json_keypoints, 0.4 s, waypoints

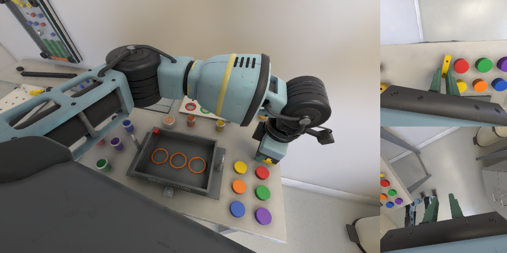R 373 -366 182, 0 0 -100, 0 -100 0, 26. L 471 -72 27, 0 0 -100, -99 10 -1, 12. Base. Camera 209 30 430, 55 24 -80, 40 -91 0
{"right": {"points": [372.2, -366.4, 302.2, 372.6, -343.5, 182.2, 372.6, -389.4, 182.2]}, "left": {"points": [470.4, -71.6, 146.6, 455.3, -70.3, 26.5, 486.7, -73.6, 26.7]}, "base": [0.0, 0.0, 0.000]}

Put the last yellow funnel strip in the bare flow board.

{"right": {"points": [372.2, -366.6, 302.1, 372.7, -343.7, 182.1, 372.7, -389.6, 182.2]}, "left": {"points": [469.4, -35.3, 208.8, 456.4, -36.8, 88.8, 483.2, -32.7, 88.9]}}
